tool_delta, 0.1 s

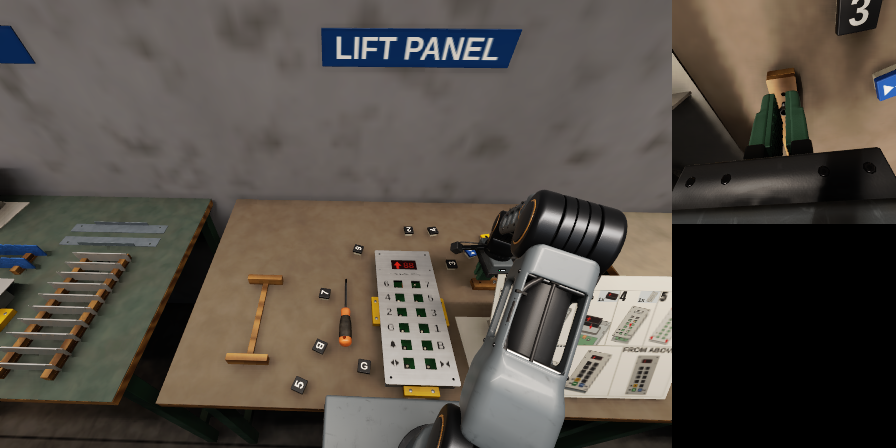R 417 698 482, 0 100 0, 0 0 100, 8. Base. Camera 758, 0 72 70, 100 0 0

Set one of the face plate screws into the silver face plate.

R527516483501500475492 B500500500
